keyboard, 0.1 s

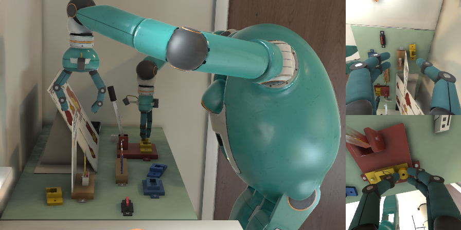R -77 506 1879, 1 100 0, 9 0 100, 15, tips 0 -16 146, 12 15 147, -12 16 147. L -219 288 1315, -1 100 1, -99 -1 -13, 56, tips 0 37 145, 12 -36 146, -12 -36 146. Base. Camera 566, 1 22 97, 100 -5 0

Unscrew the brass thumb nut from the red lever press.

R> f1 q2 x9 thumb 0 3 0 index 0 -3 0 middle 0 -3 0
